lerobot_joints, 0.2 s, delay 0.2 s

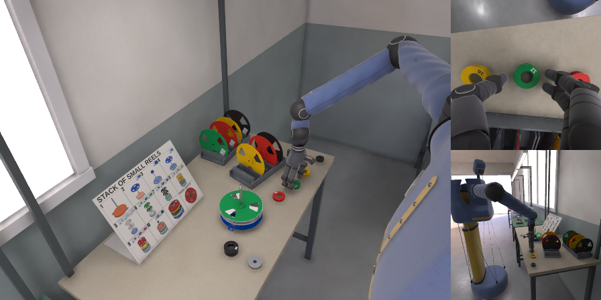R joints 89 71 -120 111 -61 -11 47, 575 -515 29, 0 1 -100, 17 99 1, 70, tips 0 -47 177, 15 45 178, -15 45 178. Torso joints 839. Base. Camera 208 611 1040, 45 -68 -58, -85 -52 -4
{"j1.pos": 88.6, "j2.pos": 70.5, "j3.pos": -119.5, "j4.pos": 110.5, "j5.pos": -60.6, "j6.pos": -10.6, "j7.pos": 47.0, "grip.pos": 46, "thumb_x.pos": 0.0, "thumb_y.pos": -47.0, "thumb_z.pos": 176.7, "index_x.pos": 15.2, "index_y.pos": 45.4, "index_z.pos": 178.0, "middle_x.pos": -15.2, "middle_y.pos": 45.2, "middle_z.pos": 177.7, "t1.pos": 838.8, "forward.pos": 0.0, "left.pos": 0.0, "turn_left.pos": 0.0}

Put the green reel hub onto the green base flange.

{"j1.pos": 89.2, "j2.pos": 69.9, "j3.pos": -121.7, "j4.pos": 110.0, "j5.pos": -58.6, "j6.pos": -10.8, "j7.pos": 46.8, "grip.pos": 46, "thumb_x.pos": 0.0, "thumb_y.pos": -47.2, "thumb_z.pos": 176.8, "index_x.pos": 15.2, "index_y.pos": 45.2, "index_z.pos": 178.0, "middle_x.pos": -15.2, "middle_y.pos": 45.4, "middle_z.pos": 177.8, "t1.pos": 838.0, "forward.pos": -0.1, "left.pos": 0.0, "turn_left.pos": 0.0}
